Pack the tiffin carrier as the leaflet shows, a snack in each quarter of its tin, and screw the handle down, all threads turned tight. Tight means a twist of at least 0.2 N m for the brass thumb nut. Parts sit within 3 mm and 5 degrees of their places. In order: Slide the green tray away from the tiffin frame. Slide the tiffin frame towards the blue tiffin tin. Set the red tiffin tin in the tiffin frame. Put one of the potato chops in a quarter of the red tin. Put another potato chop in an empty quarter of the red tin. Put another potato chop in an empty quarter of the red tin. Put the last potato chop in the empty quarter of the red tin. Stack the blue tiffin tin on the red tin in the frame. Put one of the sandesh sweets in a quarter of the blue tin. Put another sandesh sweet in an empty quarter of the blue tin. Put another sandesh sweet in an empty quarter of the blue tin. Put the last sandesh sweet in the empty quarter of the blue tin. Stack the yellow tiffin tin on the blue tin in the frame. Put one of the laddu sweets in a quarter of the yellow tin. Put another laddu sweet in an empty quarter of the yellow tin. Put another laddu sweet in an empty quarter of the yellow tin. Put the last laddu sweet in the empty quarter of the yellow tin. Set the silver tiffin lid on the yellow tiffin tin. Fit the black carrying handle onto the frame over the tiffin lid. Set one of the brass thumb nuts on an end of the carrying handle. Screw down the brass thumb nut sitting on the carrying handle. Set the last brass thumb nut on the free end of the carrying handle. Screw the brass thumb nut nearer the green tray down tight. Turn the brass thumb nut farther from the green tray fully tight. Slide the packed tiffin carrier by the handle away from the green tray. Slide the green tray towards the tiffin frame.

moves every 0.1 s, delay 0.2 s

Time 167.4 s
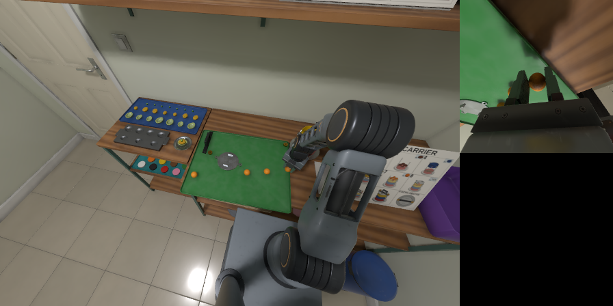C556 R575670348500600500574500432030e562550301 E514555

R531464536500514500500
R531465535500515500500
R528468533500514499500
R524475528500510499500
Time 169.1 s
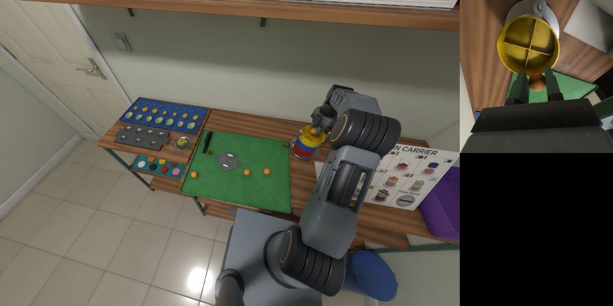C556 R604641384500600500537500407030e572563310 E514555

R500515501500493500500
R499518500500495500500
R499520500
R500520500
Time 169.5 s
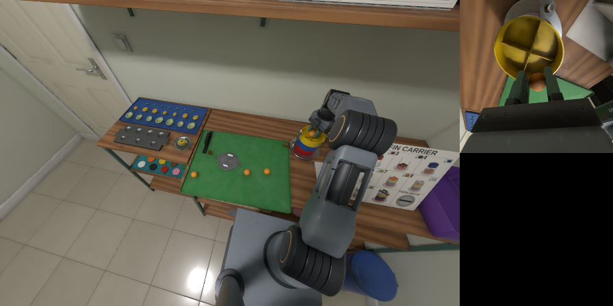C556 R604646384500600500546500411030e573565311 E514555

R501519500
R500517500
R500512500500500500504
R500506500
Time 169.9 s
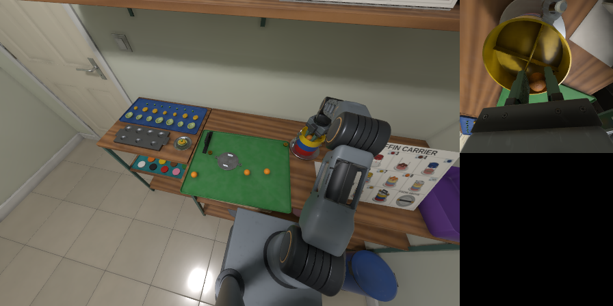C556 R604655384500600500546500411030e574568313 E514555

R500503500
hold
R500500500
hold
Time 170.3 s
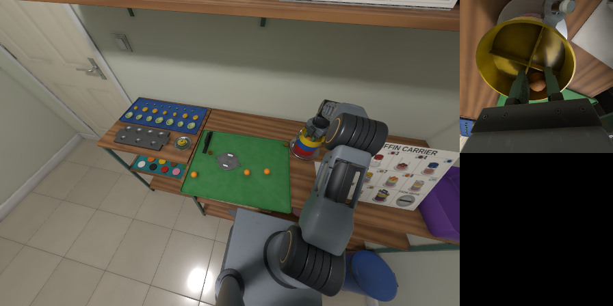C556 R604658384500600500546500411033e574569314 E514555

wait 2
R500491500
R499482500
R496474497
R491472494500501500510
